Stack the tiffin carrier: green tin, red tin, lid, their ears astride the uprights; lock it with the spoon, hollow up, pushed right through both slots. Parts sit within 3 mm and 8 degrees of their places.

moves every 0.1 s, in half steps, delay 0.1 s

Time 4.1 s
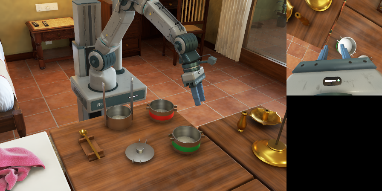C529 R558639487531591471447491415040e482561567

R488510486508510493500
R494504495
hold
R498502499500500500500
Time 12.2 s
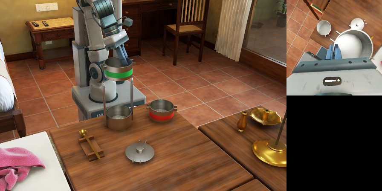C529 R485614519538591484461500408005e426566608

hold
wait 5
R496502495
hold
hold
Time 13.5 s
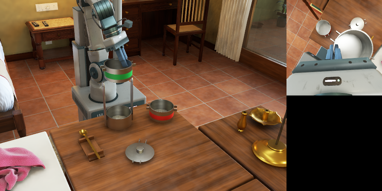C529 R484616519538591483459500409005e426566608

R495562496
R498562499
R500554497
R498544496
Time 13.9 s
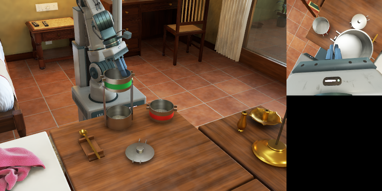C529 R484627519538591482458500409005e426566608

R497542498
R497550498
R497564498
R498574496
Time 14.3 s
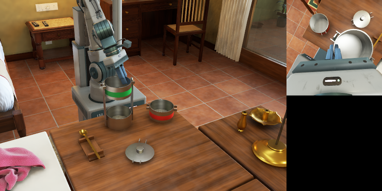C529 R484637519538591482458500409005e426566607

R497576498
R497570498
R497562498
R497548498
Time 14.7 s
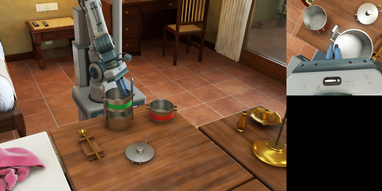C529 R484651518538591482458500409005e429565604

R497534498
R498524496
R498520496
R498514496
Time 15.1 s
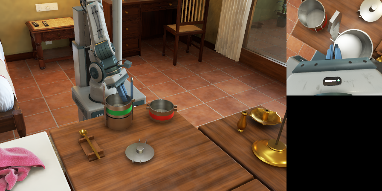C529 R484657519538591482458500409005e432565601

hold
hold
hold
R495506496503500500535
hold
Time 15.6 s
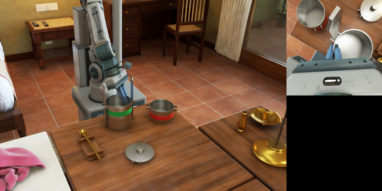C529 R484658519538591482458500409005e433565600

hold
R498504496
R498488496
R498462496
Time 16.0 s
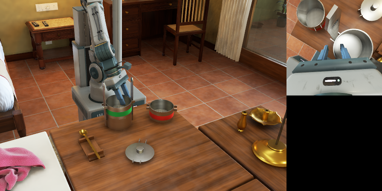C529 R484658518539591483458501409040e433565600

R497430498500500500500
R498404496
R500390497
R498384496500500500500
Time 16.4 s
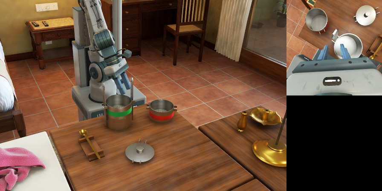C529 R484642518538591483458500409040e429565605

R508390499500504500500
R532400502500508500500
R562434508502516501500
R587480515502522501500
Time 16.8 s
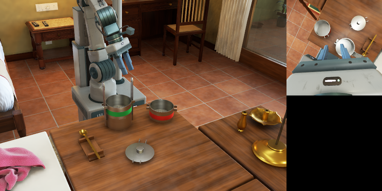C529 R488620519537591481455500411040e426566609

R603518517502526501500
R609532519502528501500
R609536519503530502500
R608534520502530501500
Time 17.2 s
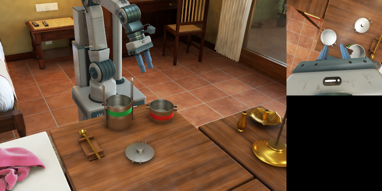C529 R509622524532592475439500421040e432565606

R605540521503528500500
R601546520503526500500
R583566514502522501500
R555590510500516500500
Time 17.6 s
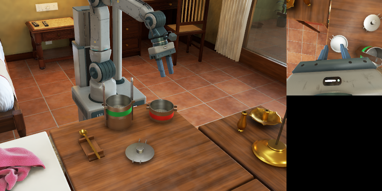C529 R530630528525592471425500434040e442564600

R526606505501508498500
R507608501
R497592498
R494568498500500500500
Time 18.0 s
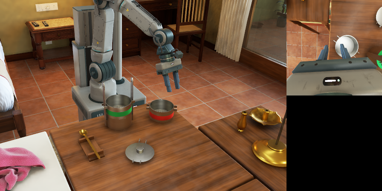C529 R536651529524592470421500438040e450565593

R496540499
R497520498
R497506498
hold
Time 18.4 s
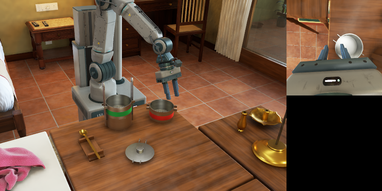C529 R536658529524592470421500438040e453565591

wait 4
R496502499
hold
hold
hold
R492520497
R491540495
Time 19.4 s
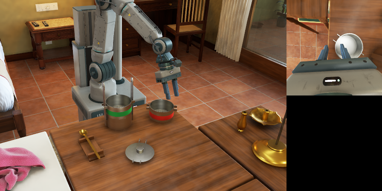C529 R536658530524592470421500438040e453565591

R492556494
R495554496
R496546499
R496534499
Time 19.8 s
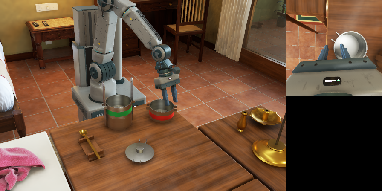C529 R535667529524592470421500438040e456566588

R495522496
hold
R497504498
hold
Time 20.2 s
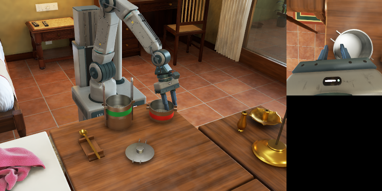C529 R535672529524592469421500438040e458566586

hold
hold
R495502496503500500460
hold
hold
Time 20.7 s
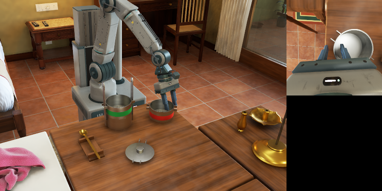C529 R535672529524592470421500438035e458566586

R497500498
R497496498
R497474498
R497446498
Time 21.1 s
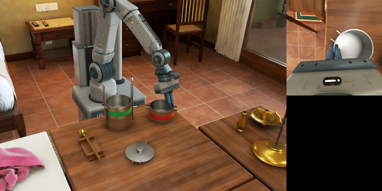C529 R535672529524593470421500438004e458566586

R497414498
R497396498
R497386498
R497386498
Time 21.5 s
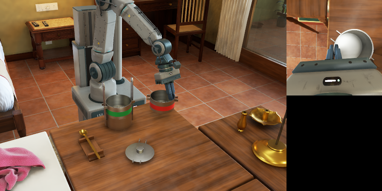C529 R535657529524593471421501438004e452565591

R497386498
R497388498
R495388496
R491390495499498502500
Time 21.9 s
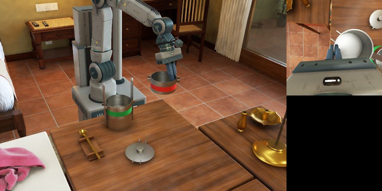C529 R535633529524593471421501438004e447564596

R467402490499492502500
R441420485500484500500
R413454478500476500500
R396482478500472500500
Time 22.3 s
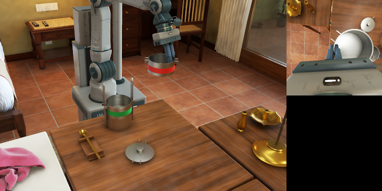C529 R530613528525592472425500434004e443564599

R387502476500470503500
R386504475500470503500e467504517
R387504476500468503500
R387504476500468503500
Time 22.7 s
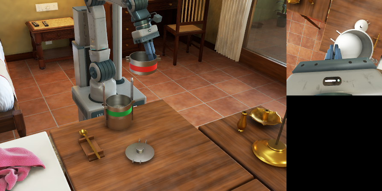C529 R509611524530592477440500420004e435565605

R393504478499472502500
R408508479499476502500
R435516485500484500500
R466524491502490501500
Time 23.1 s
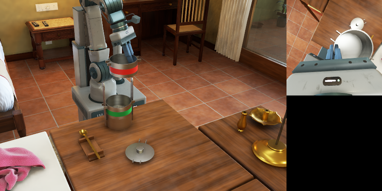C529 R488611520534592483457500410004e430566607

R488522496
R495512496
hold
hold
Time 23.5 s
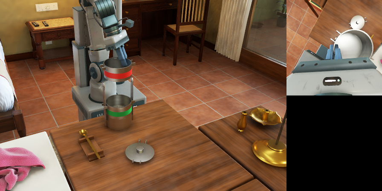C529 R484615519534593485461500408004e429566607

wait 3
R498502496
hold
hold
R498518499
R497534500498502499500
R498554499
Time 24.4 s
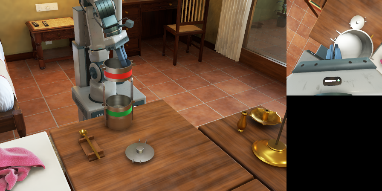C529 R484615519534593485461500408004e429566607

R497564498
R498564496
R497552498
R497544498
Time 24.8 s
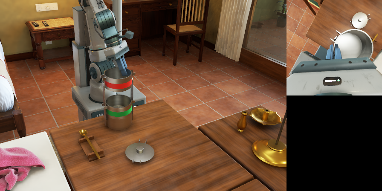C529 R484627519535592484460500408004e429566607

R498542499
R498550499
R497554498
R497548498
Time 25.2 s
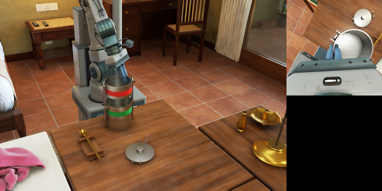C529 R484636519535592484460500408004e430566606

R498534496
R497524498
R497518498
R497514498
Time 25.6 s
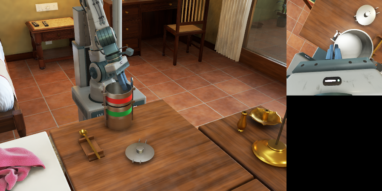C529 R484643519535592484460500408004e431565605

hold
R498506496
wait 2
R498506496500500500540
R498506496500500500540
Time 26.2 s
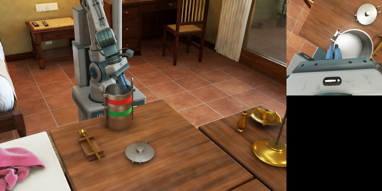C529 R484644519535592484460500408004e431565605

R498506496500500500539
hold
hold
hold
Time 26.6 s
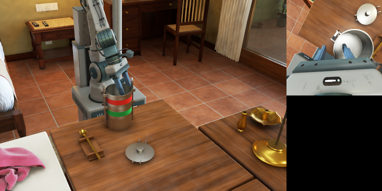C529 R484645519535592484460500409055e431565604

R497488498
R497464498
R498434496
R498412496
R499398494
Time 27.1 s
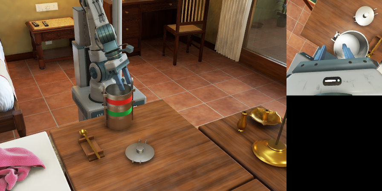C529 R484638519535592484460500409055e430565606

R500392490
R507416468500502500500
R517458432
R526500404501504498500
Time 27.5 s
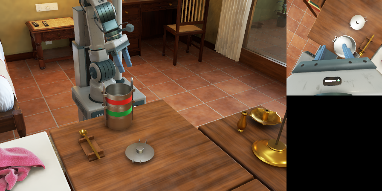C529 R485617517535592484459499409055e430565606

R529530394501504498500
R528544395500506497500
R527548397498506499500
R527548397498506499500
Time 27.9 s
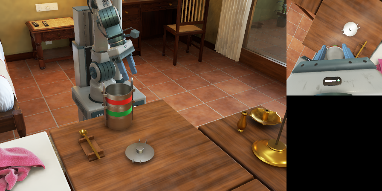C529 R491620498535592483457500410055e444565590

R527548397498504499500
R527546397498504496500
R528546398498504496500
R526552404498506499500
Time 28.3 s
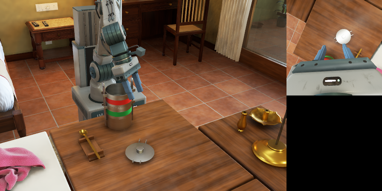C529 R497628478535592481454500411055e457569572

R523564412
R518582431498504499500e547532453
R509598456
R503604480
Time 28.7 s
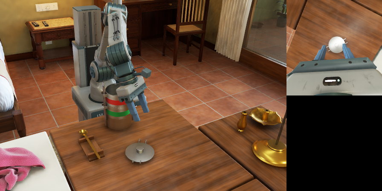C529 R503641461536591480451500413055e465577556

R499600494
R498584499
R497560500
R497534498
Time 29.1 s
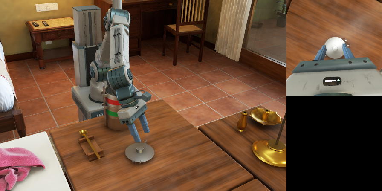C529 R503660458536591480451500413055e468581551

R497518498
R498510499
hold
hold
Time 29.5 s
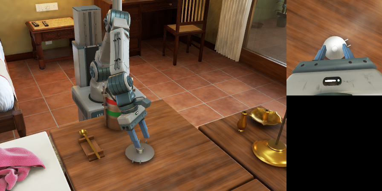C529 R503664458536591479451500413055e468581549

hold
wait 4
R497518500
R496534499
R496542499
